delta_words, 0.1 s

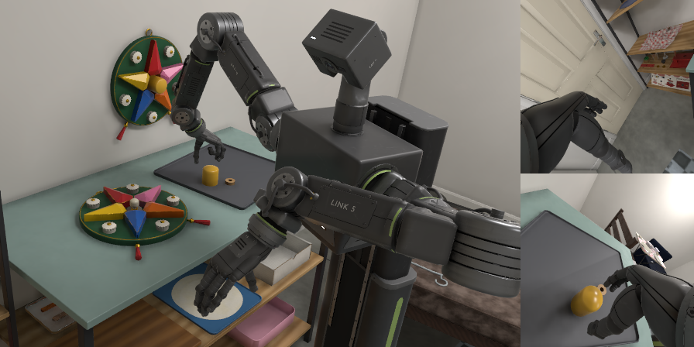R -91 735 1569, 0 100 0, 86 0 51, 60, tips 13 3 105, 20 75 106, 5 75 105, -8 34 55, -18 33 50. L 5 573 712, 0 100 0, 86 0 51, 81, tips 13 10 103, 18 -89 104, 3 -90 105, -11 -90 102, -24 -88 86. Base. Camera 831, 5 44 90, 99 -10 0

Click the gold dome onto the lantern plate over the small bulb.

R right 11 down 8 away 15 cw 8 open 1t500500500i500500500m500499500r500500500l500500500 L right 0 tipaway 0 B500500500
